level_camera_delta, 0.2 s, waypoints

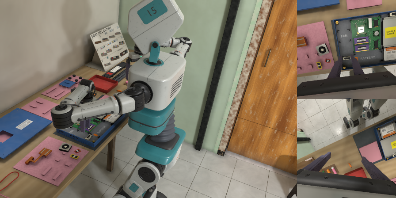R 28 919 1814, 0 100 0, -84 0 -54, 128. L -221 1014 1336, -1 100 1, 41 -1 91, 34. Base. Camera 1094, 6 51 86, 99 -12 0

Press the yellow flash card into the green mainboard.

R500500500500500500500 L490500437499499500500 B500500500
